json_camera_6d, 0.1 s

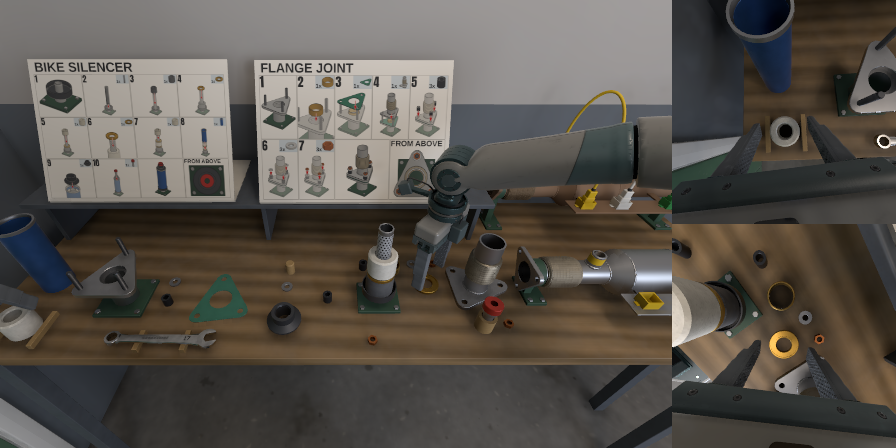R 207 107 733, 0 77 64, 68 -47 56, 80. L -627 151 623, -4 44 90, 100 -6 7, 80. Base. Head 0 40. Camera 594, 0 -77 -64
{"right": {"position": [0.207, 0.107, 0.733], "rotation": [-0.730, -0.435, 0.526, 0.683, -0.468, 0.561], "gripper": 0.080}, "left": {"position": [-0.627, 0.151, 0.623], "rotation": [-0.082, -0.896, 0.436, 0.996, -0.058, 0.069], "gripper": 0.080}, "base": [0.000, 0.000, 0.000], "head": [-0.001, 0.691]}

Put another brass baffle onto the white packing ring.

{"right": {"position": [0.207, 0.111, 0.736], "rotation": [-0.730, -0.436, 0.526, 0.683, -0.467, 0.561], "gripper": 0.080}, "left": {"position": [-0.626, 0.151, 0.623], "rotation": [-0.082, -0.896, 0.437, 0.996, -0.058, 0.068], "gripper": 0.080}, "base": [0.000, 0.000, 0.000], "head": [-0.002, 0.691]}
